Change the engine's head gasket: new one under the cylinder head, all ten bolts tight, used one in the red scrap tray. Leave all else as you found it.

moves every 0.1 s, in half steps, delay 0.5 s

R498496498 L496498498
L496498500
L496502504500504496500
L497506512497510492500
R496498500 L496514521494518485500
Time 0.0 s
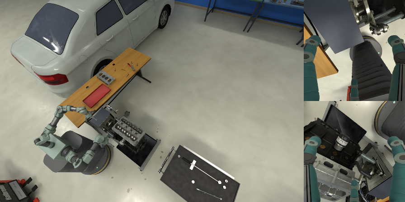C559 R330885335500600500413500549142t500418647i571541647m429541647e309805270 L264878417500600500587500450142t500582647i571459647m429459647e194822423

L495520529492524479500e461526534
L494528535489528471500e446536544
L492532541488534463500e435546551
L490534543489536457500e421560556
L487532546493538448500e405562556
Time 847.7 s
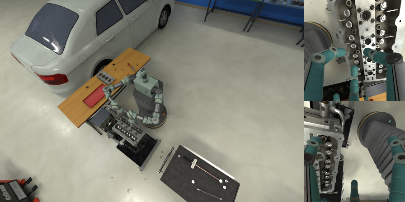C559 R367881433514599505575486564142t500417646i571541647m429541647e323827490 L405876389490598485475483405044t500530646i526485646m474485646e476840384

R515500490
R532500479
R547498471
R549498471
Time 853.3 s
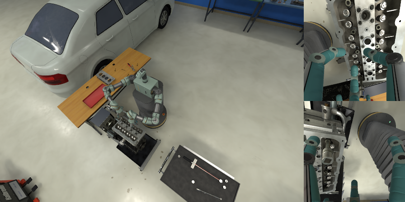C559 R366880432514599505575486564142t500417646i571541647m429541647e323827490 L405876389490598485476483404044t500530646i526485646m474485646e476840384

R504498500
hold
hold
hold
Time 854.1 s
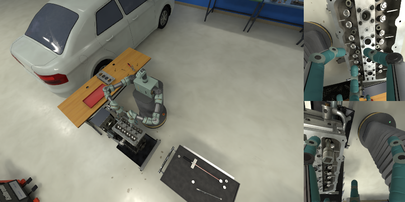C559 R366880432514599505575486564142t500418646i571541647m429541647e323827490 L405876389490598485476483404044t500530646i526485646m474485646e476840384

R429468552 L399492575495534494500e387502536
R404492562 L399492573496534496500e390506542
R396500565 L401494573498534496500e389510550
R396502565 L403494570498534496500e393510555
R404500560 L403492570498534496500e394510563
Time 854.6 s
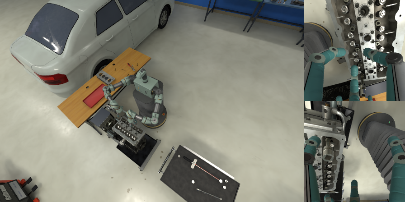C559 R366875434514599505575486564142t500418646i571541647m429541647e322821493 L398876394490598485467483407044t500530646i526485646m474485646e466839386

R434498543 L405494570496534496500
L411494568496532496500e409496568
L439494547496522498500e439492549
L470496523498512500500
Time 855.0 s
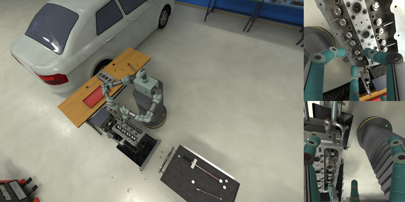C559 R352873443514599505575486564142t500418646i571541647m429541647e317822504 L383875405491598485451482415044t500530646i526485646m474485646e451839392

L496496504
hold
hold
hold
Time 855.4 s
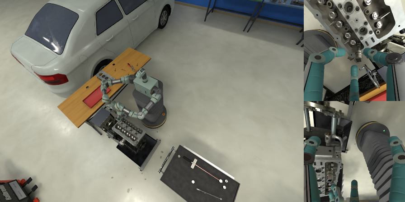C559 R338873451514599505575486564142t500418646i571541647m429541647e313824516 L365875417491598485434483427044t500530646i526485646m474485646e434839403

L502498502
L504498500
hold
R504496502
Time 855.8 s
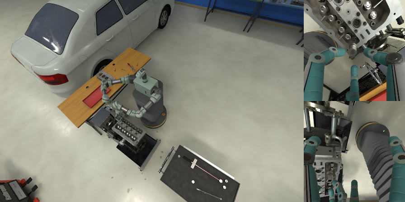C559 R339873451514599505575486564142t500418646i571541647m429541647e313824515 L361874420491598485430483430044t500530646i526485646m474485646e430837406

hold
hold
hold
L504510500
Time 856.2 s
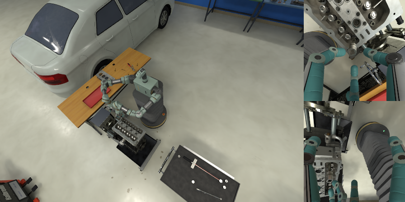C559 R339873451514599505575486564142t500418646i571541647m429541647e313824515 L361874420490598485430482430044t500530646i526485646m474485646e430837406

L504524500
L506534497
L506536497
L504534498
L504532500
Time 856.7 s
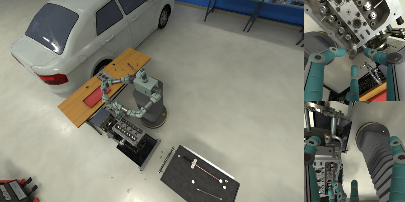C559 R339873451514599505575486564142t500418646i571541647m429541647e313824515 L361874420490598485430482430044t500530646i526485646m474485646e430837406

L504520502
hold
hold
hold
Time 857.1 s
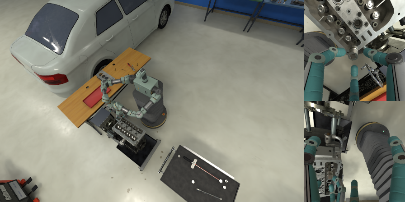C559 R339873451514599505575486564142t500418646i571541647m429541647e313824515 L362880419490598485430483430044t500530646i526485646m474485646e431843406

hold
hold
L504496500
hold
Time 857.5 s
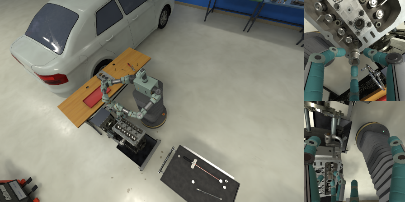C559 R339873451514599505575486564142t500418646i571541647m429541647e313824515 L362884419490598485431482430044t500530646i526485646m474485646e431846406

hold
Lt500493500i493504500m507504500
Lt500490500i490506500m510506500
Lt500489501i490506500m510506500
Lt500498499i496502498m504503498
Lt500487494i483510490m518510490
Lt500478488i473516481m527516481
Lt500474486i470517478m530517478
Lt500474485i469518476m530517476
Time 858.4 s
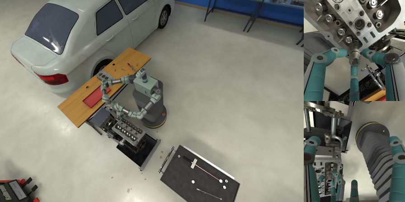C559 R339873451514599505575486564142t500418646i571541647m429541647e313824515 L362884419490598485430482430033t500524646i521488647m479488647e432846406

Lt500474484i469519475m531518475
Lt500474484m532518475
Lt500473483i469520473m532519473
Lt500472482m532520473
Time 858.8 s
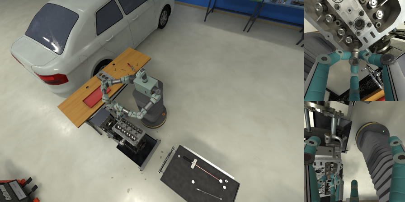C559 R339873451514599505575486564142t500418646i571541647m429541647e313824515 L362884419490598485431482430018t500518645i514492644m486492644e432846406

R490492483 L504496502502492500500t500471482i469521472m532521472
R469486449 L502496500502478504500t500471481i468522471m532522471
R459482436 L500496498505466506500
R471486453 L500496496505460508500
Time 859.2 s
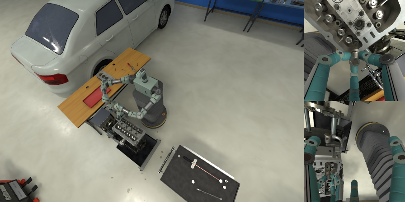C559 R339873451514599505575486564142t500418646i571541647m429541647e313824515 L362884419490598485431482430016t500517645i512491644m488491644e432846406

R490492481 L500494496505458506500
L500494500505456506500e494496505
L500494502505456506500
L500494502505456508500
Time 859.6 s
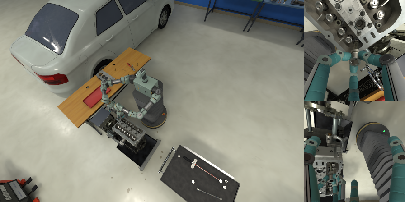C559 R337872448514599505575486564142t500418646i571541647m429541647e314823513 L362884419491598485434482427016t500517645i512491644m488491644e432845405

L500490500503466506500
L502482500502480504500
L506466503
L509450509t500470480i469523471m531523471
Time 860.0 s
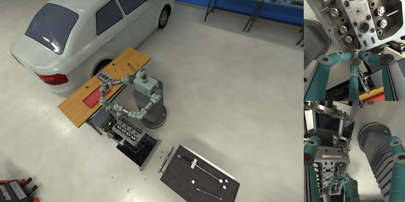C559 R333871442514599506575486564142t500418646i571541647m429541647e316823508 L361884418491598485454482413015t500518645i512491644m488491644e432843405

L495444490
L469452455
L445464419
L433472400
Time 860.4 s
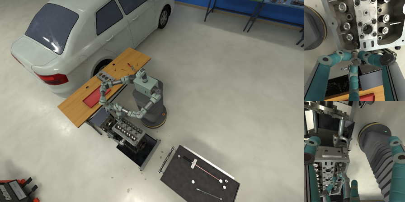C559 R333871442514599505575486564142t500418646i571541647m429541647e316823508 L361883418490598485475483405015t500518645i511491644m488491644e431840405

L445486413i470523472
L468508447
L490518479
L502514496
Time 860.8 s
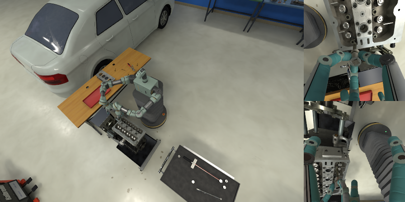C559 R333871442514599505575486564142t500418646i571541647m429541647e315823508 L358874414490598485475483405015t500518645i511492644m487492644e429834407

hold
hold
hold
hold
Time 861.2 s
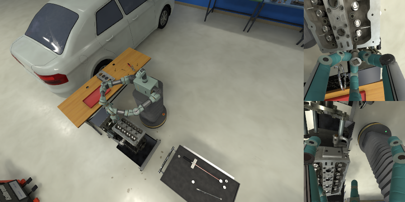C559 R332871442514599505575486564142t500418646i571541647m429541647e315823508 L348874401491599486475484404015t500518645i511492644m487492644e422834413

Li471523473m531523472
hold
R504496500 L506496503
hold
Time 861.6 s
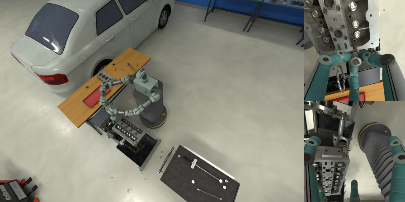C559 R333871442514599505575486564142t500418646i571541647m429541647e315823508 L348875401490598485475483405015t500518645i511492644m487492644e422835413

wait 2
L506506501498498500500
L506516499
L504524500
L504524500498500500500i472524473
L504516502
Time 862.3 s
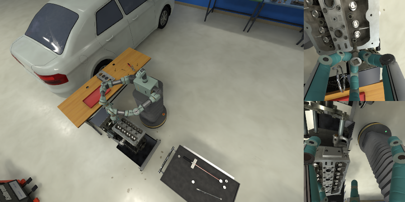C559 R333871442514599505575486564142t500418646i571541647m429541647e316823508 L348875401490598485475483405015t500518645i511492644m487492644e423835413

hold
Lt500468479i472523474m530522473
hold
hold
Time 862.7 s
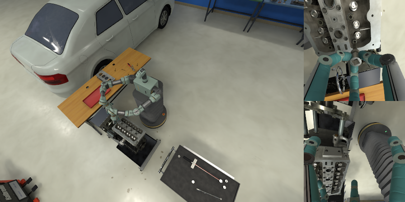C559 R333871442514599505575486564142t500418646i571541647m429541647e316823508 L348878400491598484476483405015t500518645i511492644m487492644e423837413

L502502500498500500500
L500508500
L500512500
L502510500
L504506500m529523474
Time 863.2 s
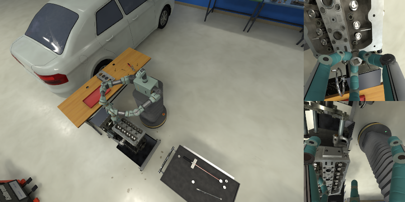C559 R333871442514599505575486564142t500418646i571541647m429541647e316823508 L348880401491598484476482405015t500519645i512493644m488493644e423838413

L504504500
L504504502500494502500
L502502502500486502500
L504500502500482504500
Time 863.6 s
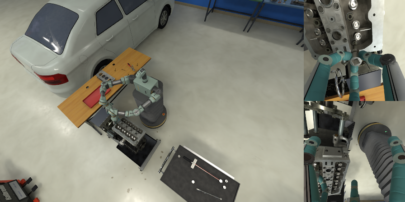C559 R333871442514599505575486564142t500418646i571541647m429541647e316823508 L348882400491598483476481405015t500519645i512493644m488493644e422839414

L504500500502480504500i473523475
L506500497502480504500
L506500497502480504500
L506500501502480502500
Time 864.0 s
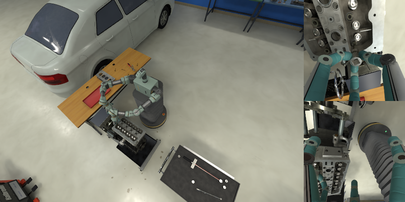C559 R333871442514599505575486564142t500418646i571541647m429541647e316823508 L347883400491598483477481404015t500519645i512493644m487493644e422840414

L506502503502480502500
L504502504502480502500m528523475
L502500504502480504500
L500500502502480504500
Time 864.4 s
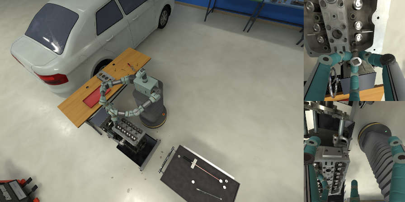C559 R333871442514599505575486564142t500418646i571541647m429541647e316823508 L347883400491598483491482402015t500519645i512493644m487493644e422840414

L500500500502478504500
L502502500502474504500
L504506500502470504500
L506508499503464506500t500468478i474523476
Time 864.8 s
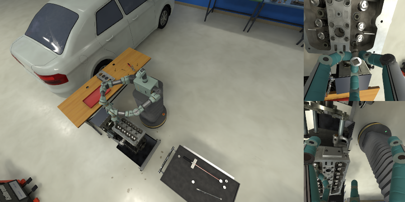C559 R333871442514599505575486564142t500418646i571541647m429541647e316823508 L348883400491598483501483402015t500519645i512493644m487493644e422839414

L504510498505460506500
L504510498505470506500
L504510498
hold
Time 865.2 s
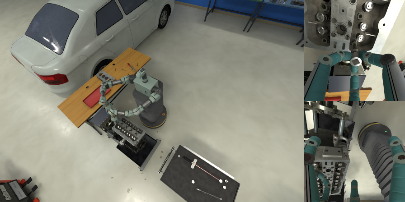C559 R333871442514599505575486564142t500418646i571541647m429541647e316823508 L347883400491598483517484403015t500519645i512493644m487493644e422839415

L506510497500498498500
hold
hold
L504506500
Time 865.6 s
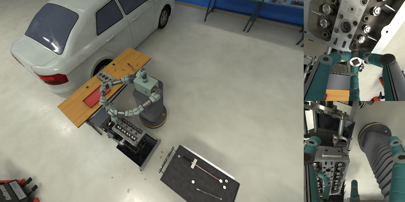C559 R333871442514599505575486564142t500418646i571541647m429541647e316823508 L347884400491598483534487407015t500519645i512493644m487493644e421838415

L506500501
L506494501
L506490501502502500500m527524476
L506486503500514498500
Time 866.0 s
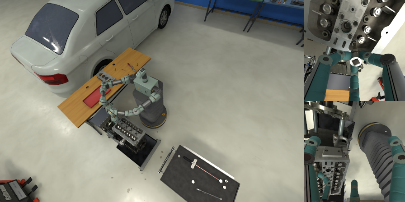C559 R333871442514599505575486564142t500418646i571541647m429541647e316823508 L347884400492598482535486407015t500519645i512493644m488493644e421838415

L507484505498526496500
L509486505496536496500
L508488503495540494500
L508492501495540494500i475523477m527524475
L506490501497540494500
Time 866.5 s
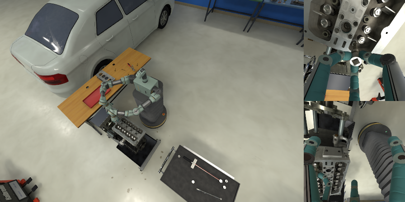C559 R333871442514599505575486564142t500418646i571541647m429541647e316823508 L347883400492598483535487407015t500519645i512493644m487493644e421838415

L504490504497540494500
L506490503497540494500
L506490503495540494500
L506490503495538494500
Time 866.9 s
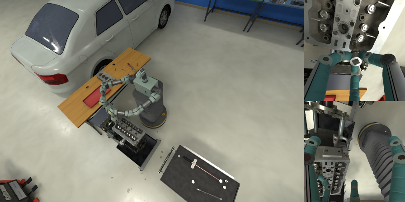C559 R333871442514599505575486564142t500418646i571541647m429541647e316822508 L348882400491598483518484403016t500519645i512493644m487493644e422838414

L506492501498526496500
hold
hold
hold
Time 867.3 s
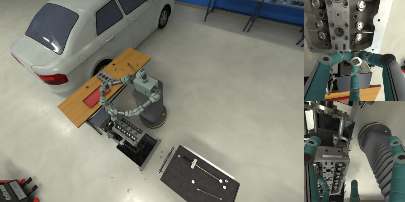C559 R333871442514599505575486564142t500418646i571541647m429541647e316822508 L348881400491598483493482402016t500519645i512493644m487494644e422838414

L504504502500500502500
L504512500
L504516500t500467477i476523478
L504512500
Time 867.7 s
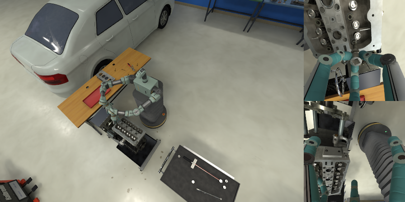C559 R333871442514599505575486564142t500418646i571541647m429541647e316823508 L348880400491598483475481405016t500519645i512493644m487494644e422838414

L504508500
L504504502
L502502502502494502500
L502502504502486504500
L502502500502480504500
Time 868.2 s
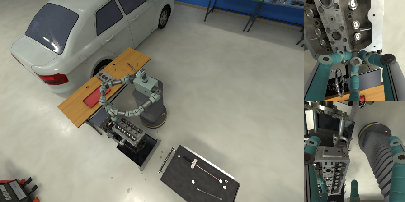C559 R333871442514599505575486564142t500418646i571541647m429541647e316823508 L348882400490598483476481405016t500519645i512493644m487493644e423840413

L504502498502480504500
L504500498502480504500
L506502497502480504500
L506502499502480502500
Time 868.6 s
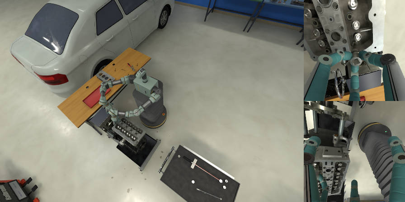C559 R333871442514599505575486564142t500418646i571541647m429541647e316823508 L348883400490598483476481405016t500519645i512493644m487493644e423841413

L506502503502480502500
L504502504502480502500i477524479m526524475
L502502504502478504500
L502502502502478504500
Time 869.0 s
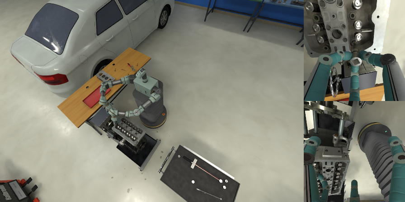C559 R333871442514599505575486564142t500418646i571541647m429541647e316823508 L347883400490598484487482402016t500519645i512493644m487493644e423840414

L502502500502480504500
L502500498502480502500
L504500496502480502500
L506500497502480504500
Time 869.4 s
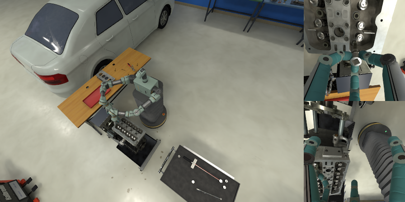C559 R333871442514599505575486564142t500418646i571541647m429541647e316823508 L348883400490598483499483401016t500519645i512494644m487493644e423840414

L508502499502480504500
L510502501502480504500
L508502503502478502500
L505502506502478502500
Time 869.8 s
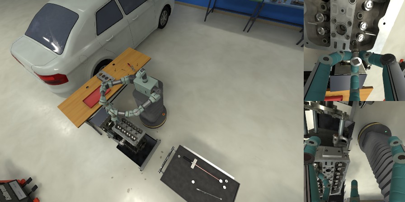C559 R333871442514599505575486564142t500418646i571541647m429541647e316823508 L347883400490598484512485402016t500519645i512494644m487494644e422840414

L501502506502480504500m525524477
L498502502502480504500
L498502498502480504500
L502504498502474504500
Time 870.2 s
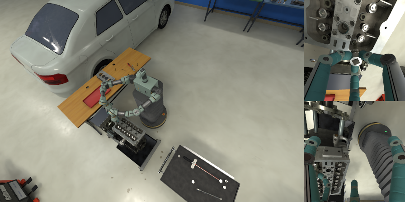C559 R333871442514599505575486564142t500418646i571541647m429541647e316823508 L347883400490598484523486404016t500519645i513494644m487494644e422840414

L506506497502470504500
L506510497503462506500
L504512496505460506500
L504512496504470504500
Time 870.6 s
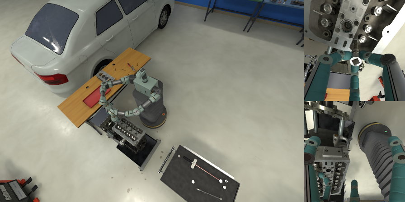C559 R333871442514599505575486564142t500418646i571541647m429541647e316823508 L347883401490598484535488407016t500519645i513494644m487494644e422839414

L504512498502484502500
hold
hold
hold
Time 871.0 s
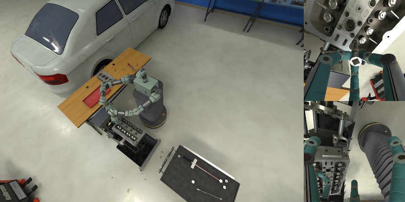C559 R333871442514599505575486564142t500418646i571541647m429541647e316823508 L347883400491598483553490416016t500519645i513494644m487494644e422839415

L506506499m524525477
L506500499
L506496499
L506490501500502500500
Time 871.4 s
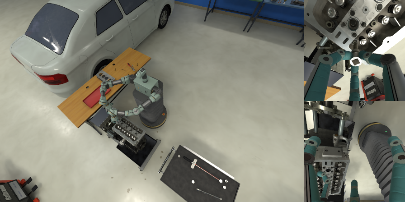C559 R333871442514599505575486564142t500418646i571541647m429541647e316823508 L347883400491598483561492421016t500519645i513494644m487494644e421838415

L506488503500514498500
L508488503498528496500
L509490505497538494500
L508492503495542494500
L506492503495542494500t500466476i477522479
